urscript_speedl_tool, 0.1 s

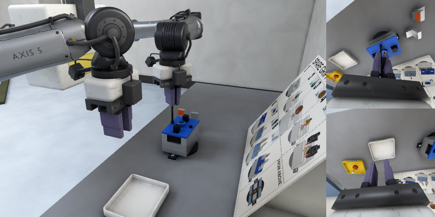R -89 206 386, -1 100 0, 39 0 92, 19. L 23 240 609, 1 100 0, 89 -1 46, 5. Base. Camera 390, -1 40 92, 100 2 0

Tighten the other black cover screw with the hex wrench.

speedl(in_tool([0.000, 0.000, 0.000, 0.00, 0.00, 0.00]), a=5) # right
rq_move(202) # right
speedl(in_tool([-0.001, 0.004, -0.004, 0.03, 0.01, -2.09]), a=5) # left
rq_move(255) # left
set_base([0.000, 0.000, 0.00])
